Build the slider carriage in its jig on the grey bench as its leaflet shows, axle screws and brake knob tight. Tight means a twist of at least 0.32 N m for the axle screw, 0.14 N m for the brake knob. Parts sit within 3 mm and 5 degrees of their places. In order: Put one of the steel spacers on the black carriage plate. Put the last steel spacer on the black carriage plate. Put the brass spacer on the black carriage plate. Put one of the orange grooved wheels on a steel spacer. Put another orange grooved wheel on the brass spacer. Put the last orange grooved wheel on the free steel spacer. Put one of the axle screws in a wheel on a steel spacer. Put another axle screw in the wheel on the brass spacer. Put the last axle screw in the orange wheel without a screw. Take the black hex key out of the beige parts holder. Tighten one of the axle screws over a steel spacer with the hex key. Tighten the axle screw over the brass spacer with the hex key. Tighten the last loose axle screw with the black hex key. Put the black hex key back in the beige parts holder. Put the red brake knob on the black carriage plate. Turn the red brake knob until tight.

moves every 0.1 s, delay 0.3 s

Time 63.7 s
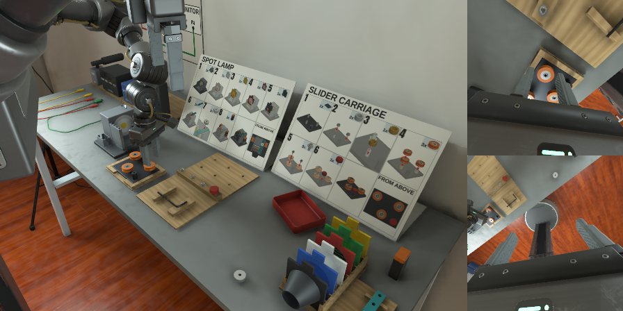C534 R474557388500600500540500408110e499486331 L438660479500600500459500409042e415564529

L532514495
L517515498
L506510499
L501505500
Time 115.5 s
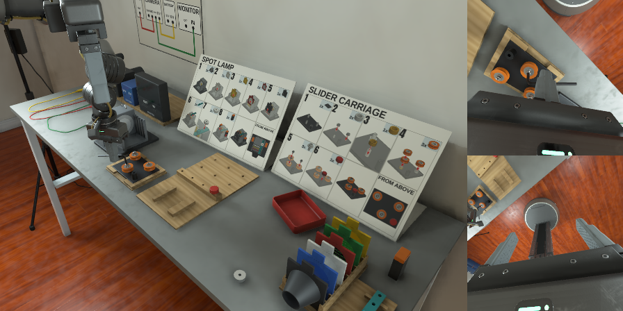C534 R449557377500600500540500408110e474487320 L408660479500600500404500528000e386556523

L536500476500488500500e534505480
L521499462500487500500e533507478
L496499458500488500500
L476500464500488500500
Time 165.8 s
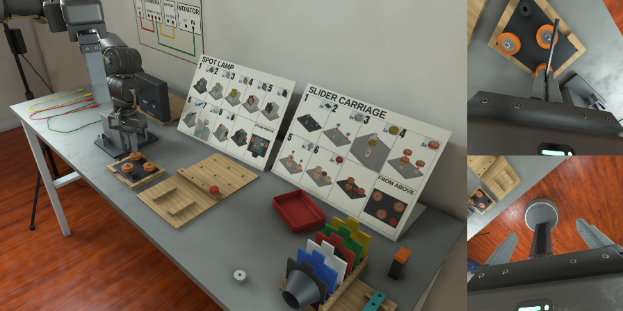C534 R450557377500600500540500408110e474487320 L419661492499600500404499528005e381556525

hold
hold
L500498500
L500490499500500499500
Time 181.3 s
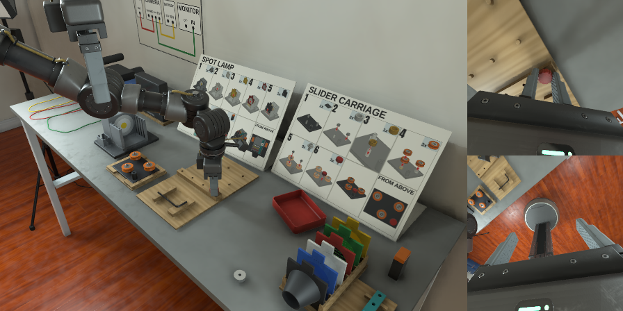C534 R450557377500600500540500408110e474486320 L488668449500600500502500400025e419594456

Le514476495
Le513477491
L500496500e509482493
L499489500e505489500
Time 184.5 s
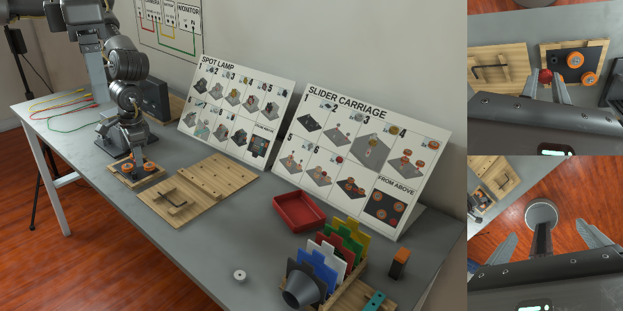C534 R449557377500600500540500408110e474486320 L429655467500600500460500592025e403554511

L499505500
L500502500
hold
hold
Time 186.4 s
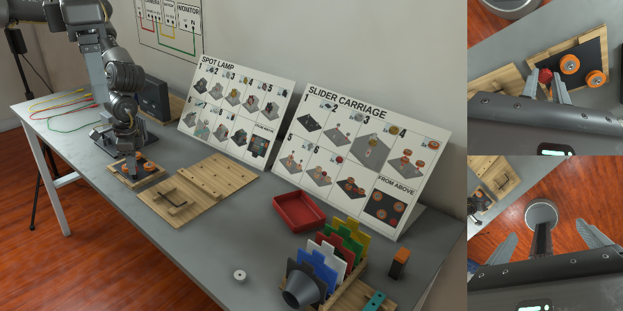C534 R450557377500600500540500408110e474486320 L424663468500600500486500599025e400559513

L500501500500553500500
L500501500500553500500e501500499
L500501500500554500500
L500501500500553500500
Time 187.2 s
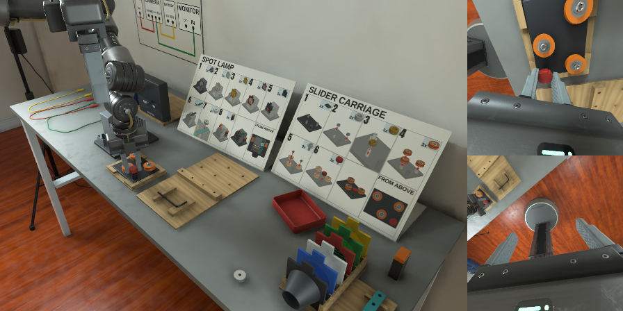C534 R449557377500600500540500408110e474486320 L425663468500600500595500531025e403555511

L500501499500532500500
hold
hold
hold
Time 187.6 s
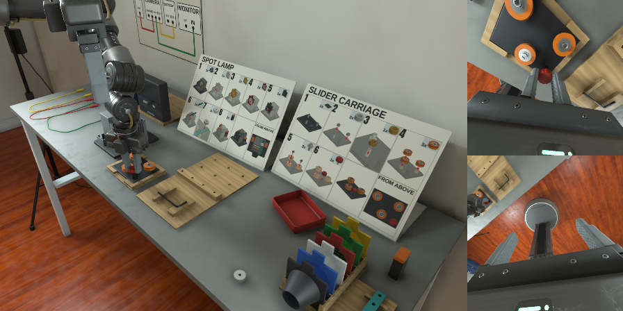C534 R449557377500600500540500408110e474486320 L425663468500600500591500458025e404555511

L500501500500500500514
L500501500500500500509
hold
hold
L500500499500487500500
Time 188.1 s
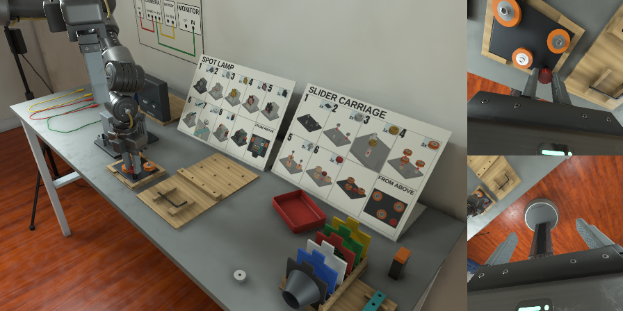C534 R450557377500600500540500408110e474487320 L425663468500600500586500448025e404554511

L500500499500465500500
L499500500500447500500
L500500500500441500500
L500500500500439500500e494508503
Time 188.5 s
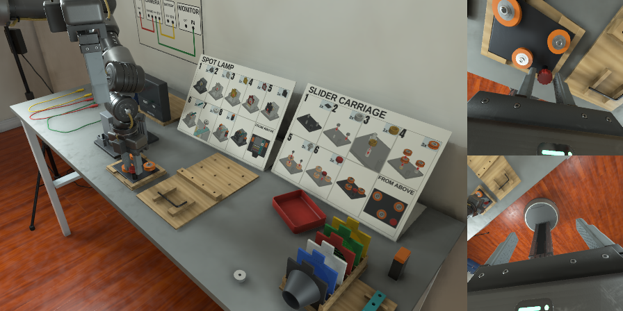C534 R450557377500600500540500408110e474487320 L425664468500600500589500454034e404555511

L500500500500440500500
L500500500500440499500
L499500500500440500500
L500500500500440500500e495507502
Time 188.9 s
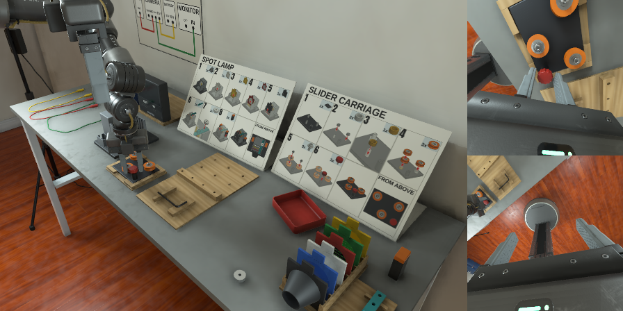C534 R450557377500600500540500408110e474486320 L425664468500600500595500531034e401558512

L500500500500440500500
L500500500500440500500
L499500500500440500500
L500500500500440500500
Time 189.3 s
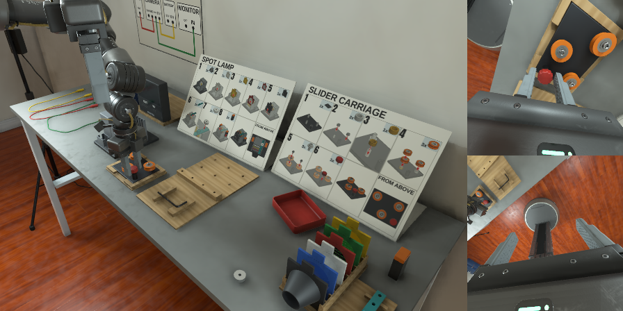C534 R450557377500600500540500408110e474486320 L425664468500600500539500592034e398562513

L500500500500440500500e497506500
L500500500500440500500
L500500499500440500500
L499500500500440500500
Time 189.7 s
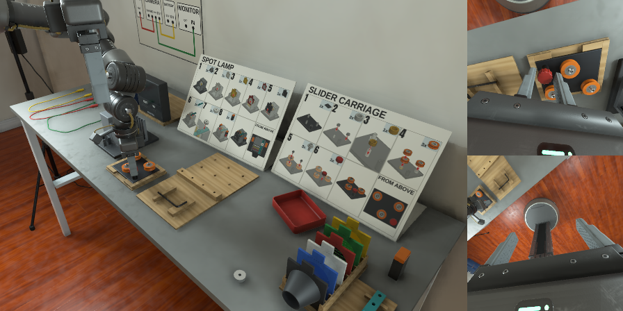C534 R450557377500600500540500408110e474486320 L425664468500600500456500590034e396566514

L500500500500440500500
L500500500500440500500e497507499
L500500500500441500500
L500500500500440500500e502497500
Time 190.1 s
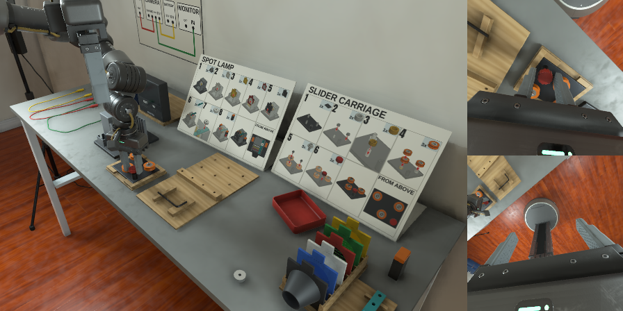C534 R450557377500600500540500408110e474486320 L425664468500600500403500526034e394569514

L500500500500440500500
L501499500500453500482e501498500
L499500500500475500500
L500500500
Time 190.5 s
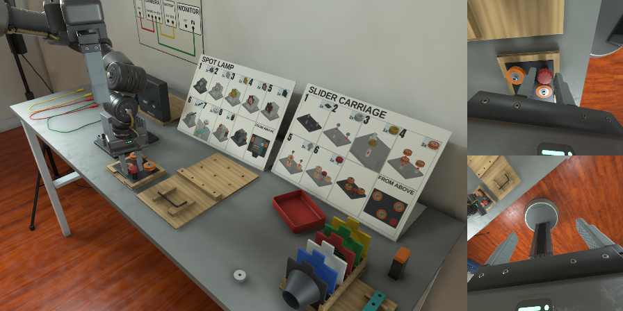C534 R450557377500600500540500408110e474486320 L424664468500600500417500444034e393571514

L499500500500499500500
hold
L500500500
L500500500500513500500
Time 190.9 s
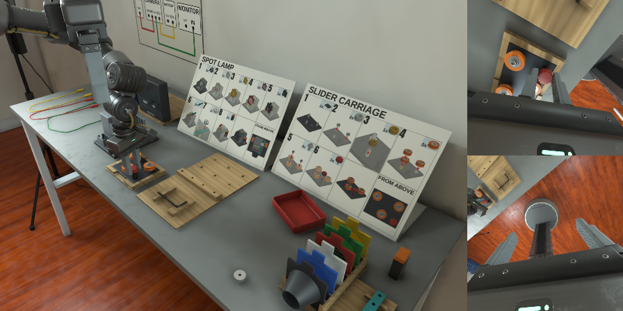C534 R450557377500600500540500408110e474486320 L425664468501600500448501414026e393571514

L500500500500536500500
L500500500500554500500
L500500500500560500500e506490500
L500500500500560501500
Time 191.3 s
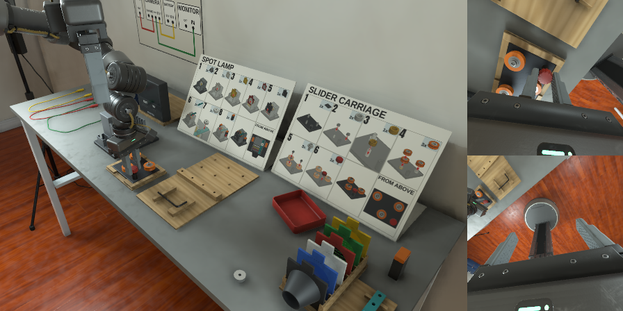C534 R450557377500600500540500408110e474486320 L425664468500600500443500418025e393571514

L500500500500560500500
L500500500500561500500
L500500500501561500500
L500500500501562500500e508489498
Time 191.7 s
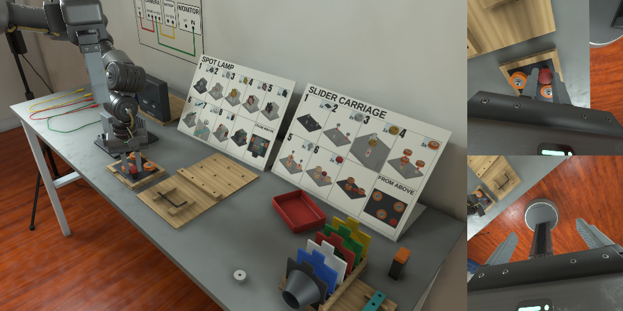C534 R450557377500600500540500408110e474487320 L425664468500600500401500483025e395567514

L500500500501560500500
L500500500500561500500
L500500500500561500500
L500500500501561500500
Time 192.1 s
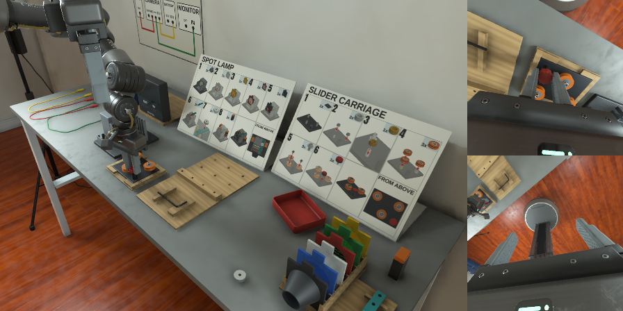C534 R449557377500600500540500408110e474486320 L425664468500600500423500564025e397564514

L500500500501560500500e509491495
L500500500501560500500
L500500500501561500500
L500500500501561500500e509490495
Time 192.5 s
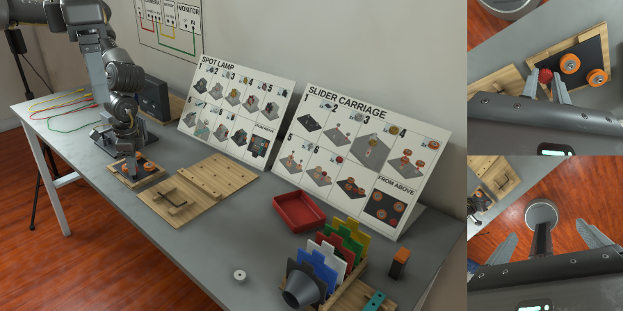C534 R450557377500600500540500408110e474486320 L425664468500600500499500600025e399561513

L500500500501561500500
L500500499501561500500e502499499
L500500499500560500500
L500500500500560500500
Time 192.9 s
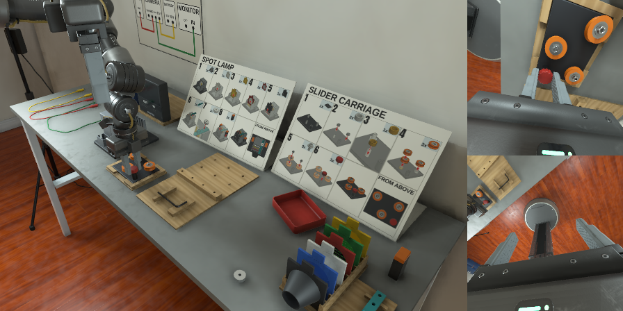C534 R450557377500600500540500408110e474486320 L425664468500600500575500566025e402557512

L500500500500561499500
L500500500500548500500
L500500500500524500500
hold
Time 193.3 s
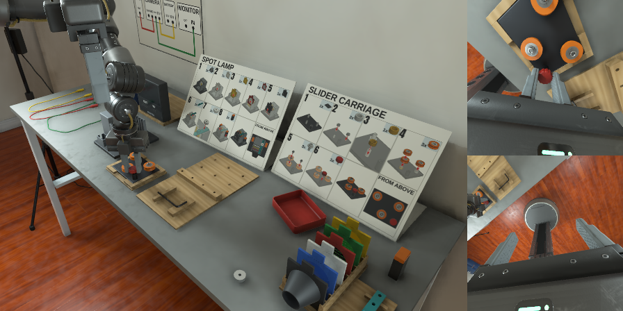C534 R450557377500600500540500408110e474486320 L425664468500600500599500486025e403556511

L500500500500501500500
hold
L500500500500500500514
L500500500500500500509
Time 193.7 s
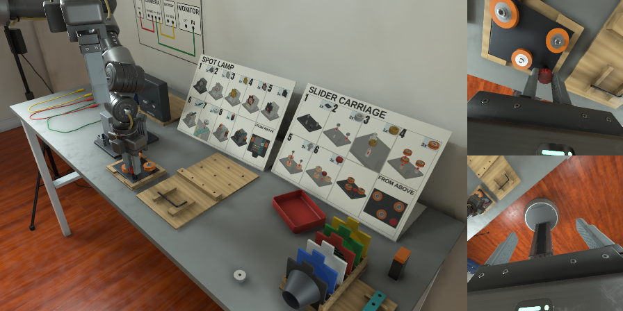C534 R450557377500600500540500408110e474486320 L425664468500600500584500445025e404554510

hold
hold
L500500500500496500500
L500500500500476500500
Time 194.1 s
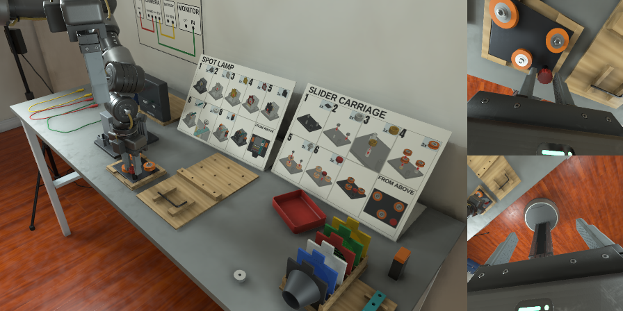C534 R450557377500600500540500408110e474486320 L425664468500600500583500445034e404554510

L500500500500454499500e495506503
L500500500500443499500
L500500500500441500500
L500500500500440500500
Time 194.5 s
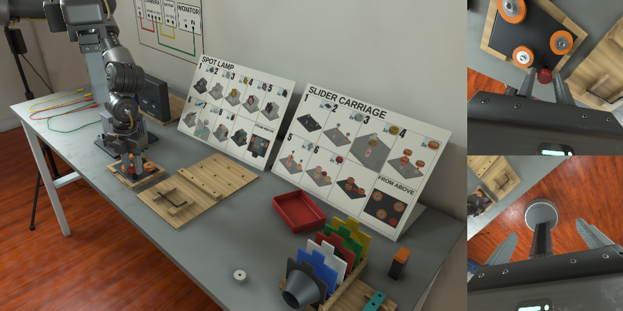C534 R450557377500600500540500408110e474486320 L425664468500600500594500465034e404555511

L500500500500440500500e494508503
L500500500500440500500
L499500500500440500500
L500500499500440499500
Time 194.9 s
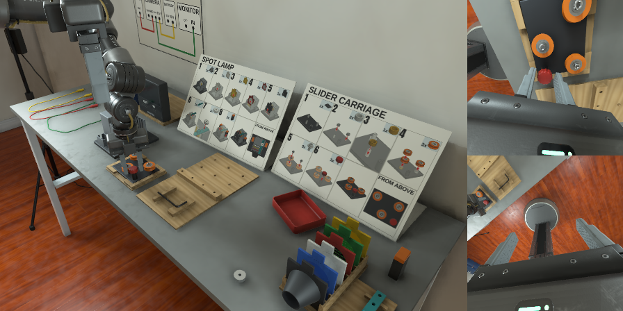C534 R450557377500600500540500408110e474486320 L425664468500600500589500546034e401558512

L500500500500440499500e495507502
L500500500500439500500
L500500500500440500500
L500500499500440500500
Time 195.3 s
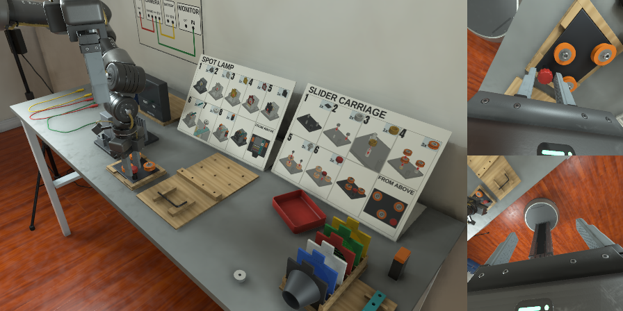C534 R450557377500600500540500408110e474486320 L425664468500600500523500597034e398562513

L500500500500439500500
L499500500500440500500e495507501
L500500500500440500500
L500500500500441500500
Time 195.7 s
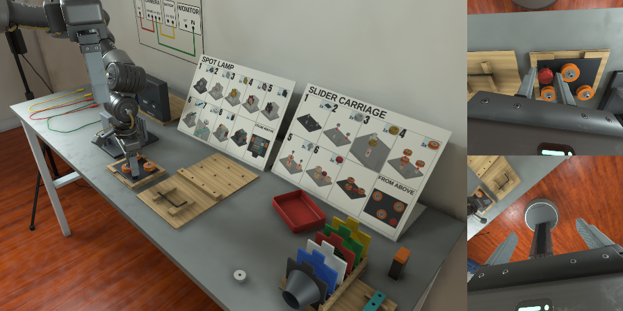C534 R450557377500600500540500408110e474487320 L425664468500600500441500581034e396566514

L500500500500440500500
L500500500500440500500e497506500
L500500500500440500500
L500500500500441500500e501499500
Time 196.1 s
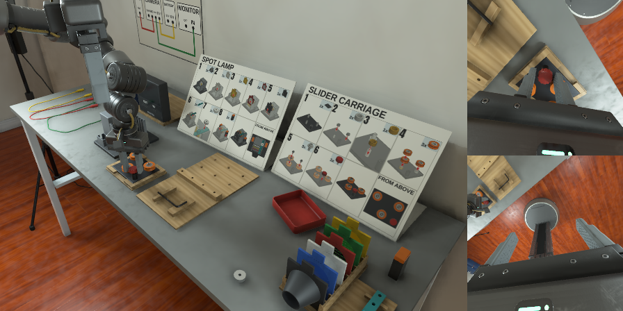C534 R450557377500600500540500408110e474486320 L425664468500600500400500509034e394569514

L499500500500444500482e502496500
L500499500500464500500
L500500500500486500500
hold
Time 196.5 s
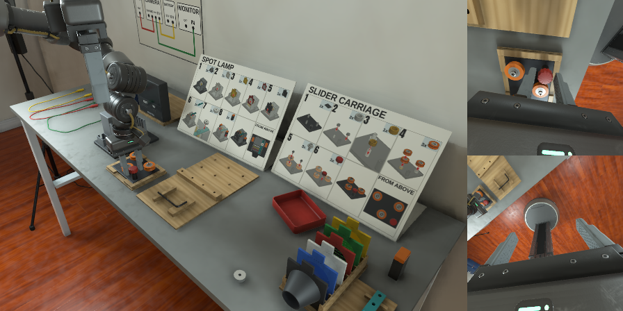C534 R450557377500600500540500408110e474487320 L425664468500600500428500431034e393571514

L500500500500504500500
L500500500500524500500
L500500500500545500500
L500500500500557500500
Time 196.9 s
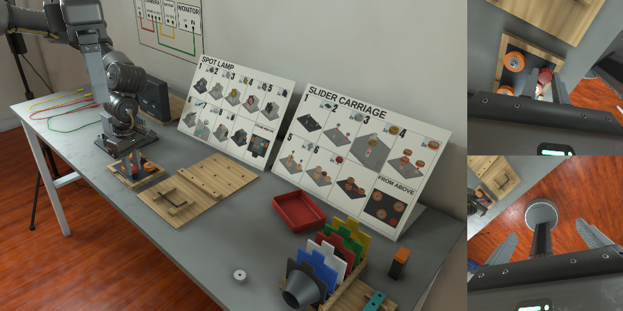C534 R450557377500600500540500408110e474486320 L424664468500600500444500417025e393570514

L500500499500560500500e506491499
L500500499500561500500
L500500499500560500500
L500500499500560500500e506491499
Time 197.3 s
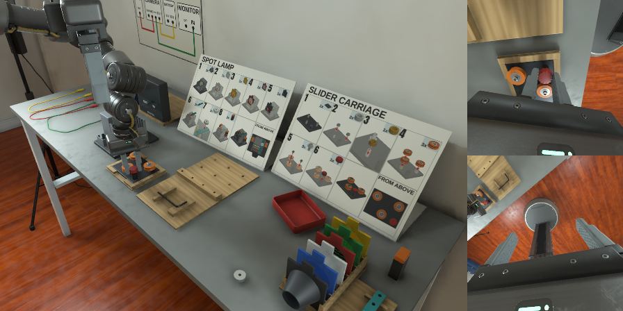C534 R450557377500600500540500408110e474486320 L425664468500600500406500466025e394569514

L500500499500560500500
L499500499500560500500
L499500500500560500500
L499500500501560500500e507490498
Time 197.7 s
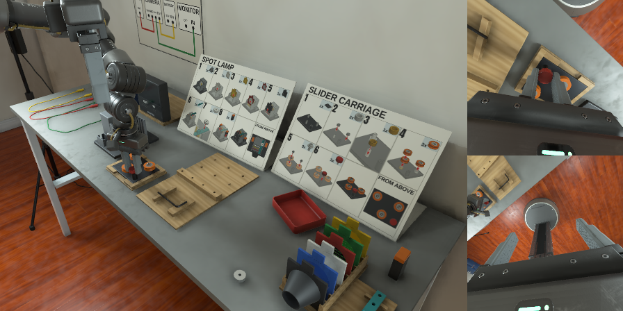C534 R450557377500600500540500408110e474486320 L425664468500600500419500558025e397564513

L499500500501560500500
L499500500500560500500
L499500500500560500500
L499500500501560500500e509490495
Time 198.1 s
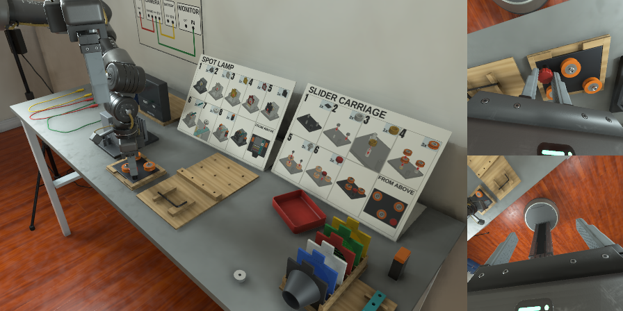C534 R450557377500600500540500408110e474486320 L425664468501600500480500598025e399562513

L499500501501560500500
L499500501501560500500
L500500501501560500500e502498499
L500500501501560500500
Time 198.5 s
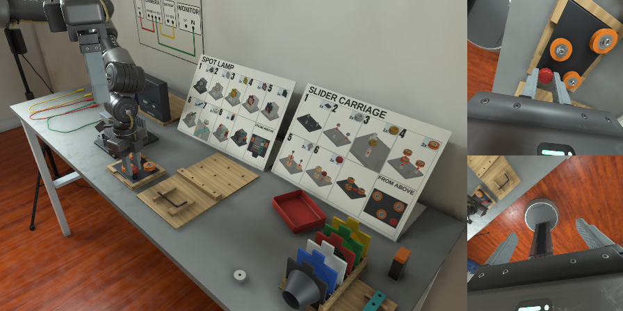C534 R450557377500600500540500408110e474486320 L425664468500600500561500579025e401558512

L500500501500560500500
L500500501500561500500
L500500500500556500500
L501500500500535500500
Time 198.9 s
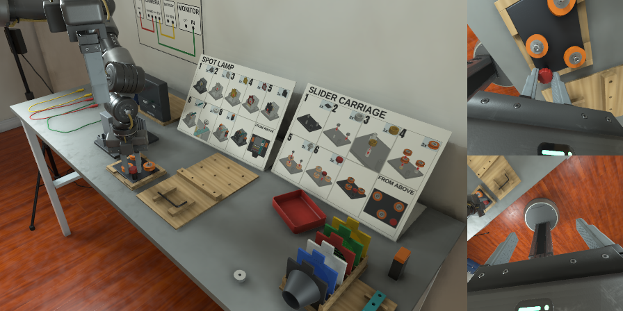C534 R450557377500600500540500408110e474486320 L425664468500600500600500506025e403556511

L501500500500514499500
hold
hold
L500500500500500500514
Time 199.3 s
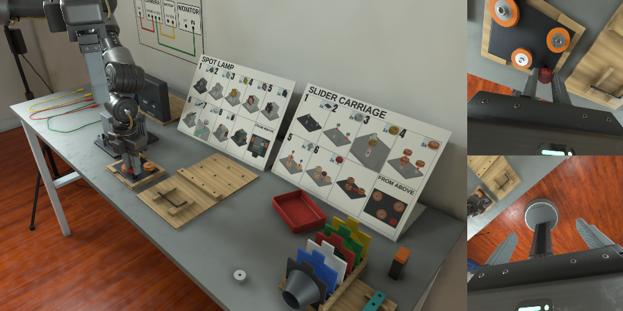C534 R450557377500600500540500408110e474486320 L424664468500600500584500445025e405553510

L500500500500500500509
hold
hold
L500500500500496500500
L500500500500476500500
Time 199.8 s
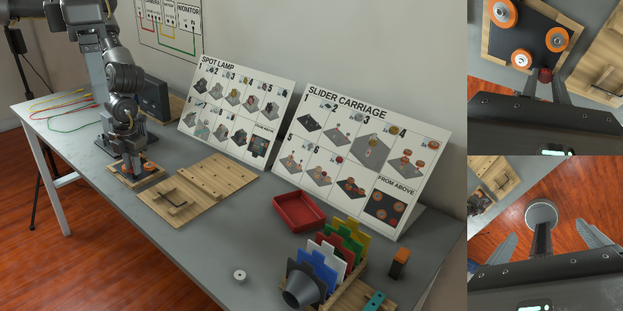C534 R450557377500600500540500408110e474486320 L425664468500600500583500444033e405553510

L500500500500454500500
L500500500500442500500
L500500500500441500500e494509503
L500500500500440500500
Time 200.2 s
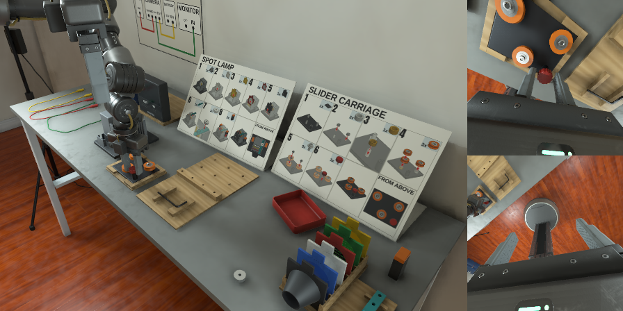C534 R450557377500600500540500408110e474486320 L425664468500600500593500464034e404554510

L499500500500440500500
L500499500500440500500e495507502
L500500499500440500500
L500500500500440500500
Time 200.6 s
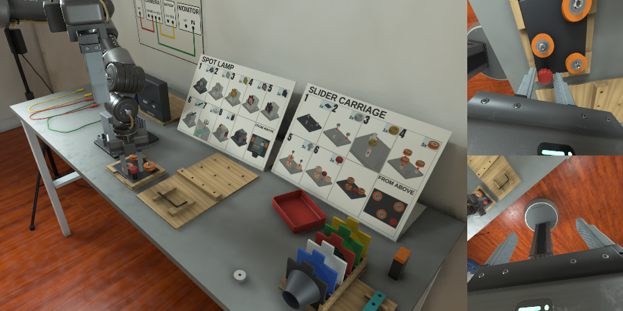C534 R450557377500600500540500408110e474487320 L425664468500600500589500546034e402558512

L499500500500440500500
L500500500500440500500
L500500500500440500500e496506501
L500500500500440500500
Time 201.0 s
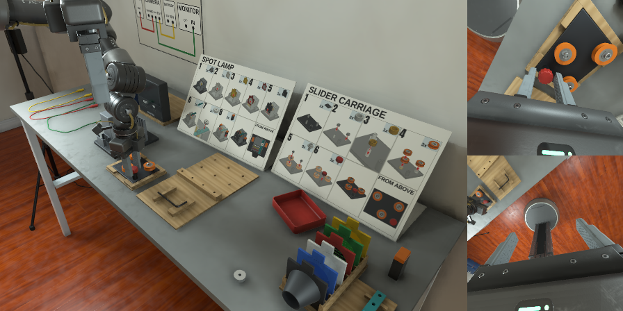C534 R450557377500600500540500408110e474486320 L425664468500600500523500597034e399561513

L500500500501440500500
L500500500500440500500
L500500500500440500500
L500500500500439500500e496507500
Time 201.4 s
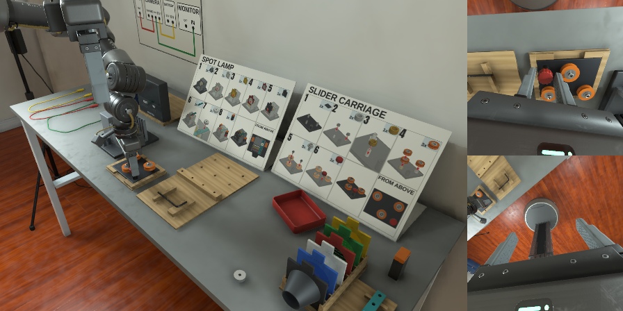C534 R450557377500600500540500408110e474486320 L425664468500600500433500574034e396566514

L500500500500440500500
L500500500500440500500
L499500499500440500500
L500500500500439500500e498504500
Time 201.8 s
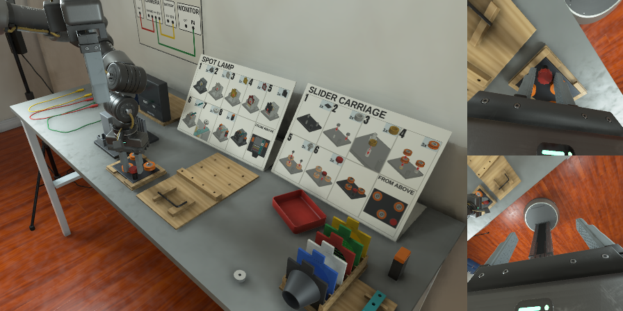C534 R450557377500600500540500408110e474486320 L425664468500600500400500509034e394568514

L500500500500443500482e503496500
L501500500500464500500
hold
L499500500500498500500
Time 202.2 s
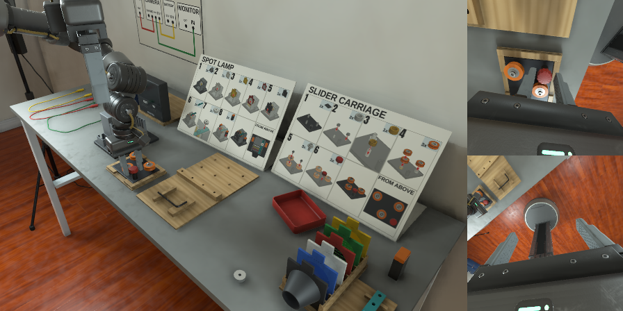C534 R450557377500600500540500408110e474486320 L425664468500600500428500431034e392571514

L499500500500504500500
L500500500500524500500
L500500500500546500500e505492500
L500500500500557500500
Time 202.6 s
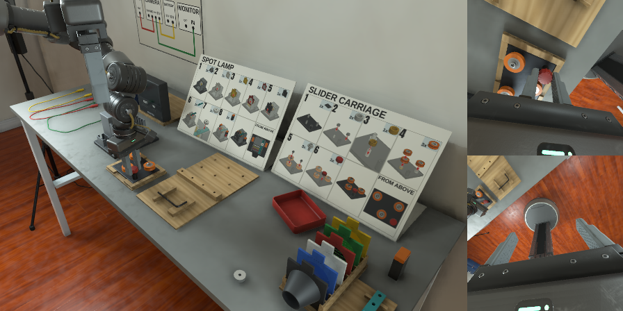C534 R450557377500600500540500408110e474486320 L425664468500600500444500417025e393570514

L500500500500559500500
L500500500500560500500
L500500500501560500500e508489498
L500500500501561500500
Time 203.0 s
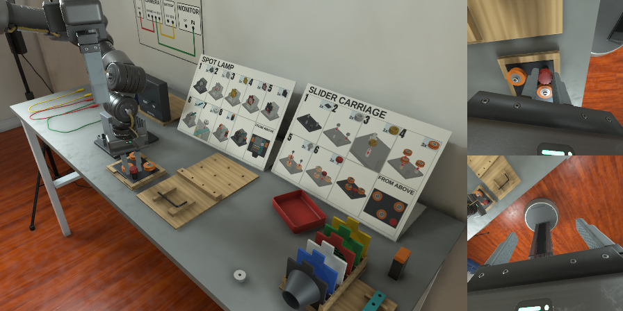C534 R450557377500600500540500408110e474487320 L425664468500600500406500466025e394568514

L500500500501560500500
L500500500500560501500
L500500500500560501500
L500500500501560500500e508490497
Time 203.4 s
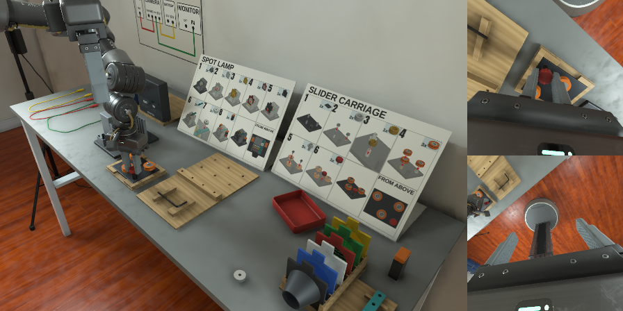C534 R449557377500600500540500408110e474486320 L425664468501600500413501549025e397564513

L500500500501561500500
L500500500501560500500
L500500500501560500500
L500500500501560500500e509490495
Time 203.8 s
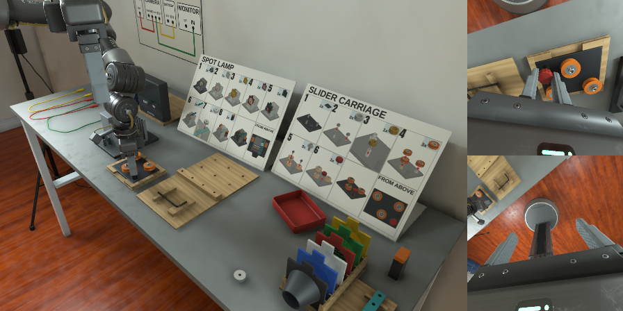C534 R449557377500600500540500408110e474487320 L425664468500600500480500598025e399561513

L500500500500560500500
L500500500500560500500e502497499
L500500500501560500500
L500500500500560500500
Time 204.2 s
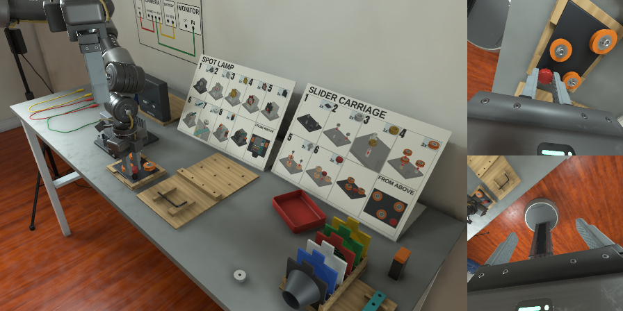C534 R450557377500600500540500408110e474486320 L425664468500600500561500579025e402558512

L500500500500560500500e499502500
L500500500500559500500
L500500500500556500500
L500500500500536500500
